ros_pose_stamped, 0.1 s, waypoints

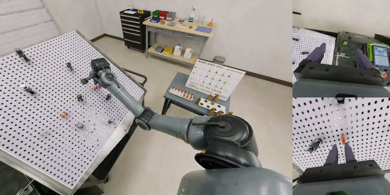R 714 -307 1144, 51 2 -86, 86 2 51, 24. L 384 261 1338, 0 0 -100, 0 100 0, 94. Base. Head -60 52. Camera 198 -64 1611, 31 -53 -79, -86 -51 0
right_pose: {position: {x: 0.7143, y: -0.3072, z: 1.1441}, orientation: {x: 0.675, y: 0.689, z: 0.192, w: 0.183}}
right_gripper: {position: 0.0244}
left_pose: {position: {x: 0.3838, y: 0.2612, z: 1.3382}, orientation: {x: 0.000, y: 1.000, z: 0.000, w: 0.000}}
left_gripper: {position: 0.0940}
base: {forward: 0.0000, left: 0.0000, turn_left: 0.000}
head: {pan: -1.040, tilt: 0.912}

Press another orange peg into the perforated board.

right_pose: {position: {x: 0.6833, y: -0.3786, z: 1.1315}, orientation: {x: 0.670, y: 0.693, z: 0.191, w: 0.185}}
left_pose: {position: {x: 0.3836, y: 0.2610, z: 1.3385}, orientation: {x: 0.000, y: 1.000, z: 0.000, w: 0.000}}
base: {forward: 0.0003, left: -0.0003, turn_left: -0.001}
head: {pan: -1.025, tilt: 0.913}
